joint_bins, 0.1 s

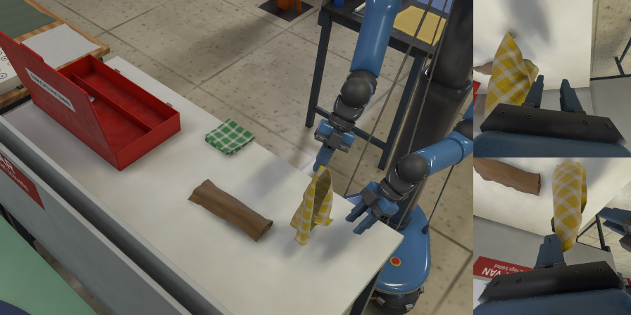R joints -23 25 104 -12 -100 -12, 616 -39 318, 52 0 -86, -43 87 -26, 2. L joints -7 10 99 11 -75 -23, 609 104 189, 53 -26 -81, 49 87 4, 34. Torso joints 827. Base. Camera 1457 400 1305, -52 -46 -72, -68 74 3

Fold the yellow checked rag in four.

128 128 128 128 128 128 7 134 123 133 138 129 115 93 128 128 128 128
